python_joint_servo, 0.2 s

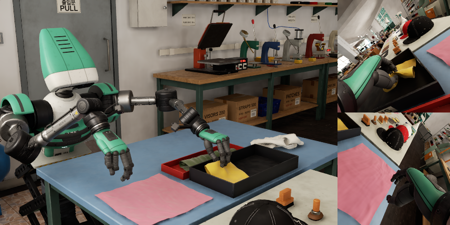R joints 98 17 -40 64 40 -89 20, 747 -137 107, 0 1 -100, 99 12 0, 42, tips 15 18 124, 24 76 125, 6 75 125, -10 40 66, -22 39 60. L joints 116 44 -96 74 51 -42 53, 809 248 56, 41 0 -91, -91 -3 -41, 0, tips 16 -42 122, 23 -57 124, 6 -56 123, -10 -43 56, -22 -42 51. Torso joints 97. Base. Camera 1678 -725 555, -74 63 -23, 65 76 -1
right.servo_j([1.709, 0.294, -0.694, 1.114, 0.699, -1.553, 0.344])
right.gripper.move(0.042)
right.move_thumb(0.015, 0.018, 0.124)
right.move_index(0.024, 0.076, 0.125)
right.move_middle(0.006, 0.075, 0.125)
right.move_ring(-0.010, 0.040, 0.066)
right.move_little(-0.022, 0.039, 0.060)
left.servo_j([2.024, 0.760, -1.679, 1.297, 0.888, -0.726, 0.933])
left.gripper.move(0.000)
left.move_thumb(0.016, -0.042, 0.122)
left.move_index(0.023, -0.057, 0.124)
left.move_middle(0.006, -0.056, 0.123)
left.move_ring(-0.010, -0.043, 0.056)
left.move_little(-0.022, -0.042, 0.051)
torso.move(0.097)
base.move(0.000, 0.000, 0.000)

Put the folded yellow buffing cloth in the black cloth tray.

right.gripper.move(0.043)
right.move_ring(-0.010, 0.040, 0.065)
right.move_little(-0.021, 0.039, 0.060)
left.servo_j([2.027, 0.754, -1.679, 1.282, 0.952, -0.742, 0.877])
left.move_thumb(0.017, -0.050, 0.119)
left.move_index(0.023, -0.053, 0.123)
left.move_middle(0.006, -0.053, 0.122)
left.move_ring(-0.010, -0.044, 0.056)
left.move_little(-0.021, -0.041, 0.052)
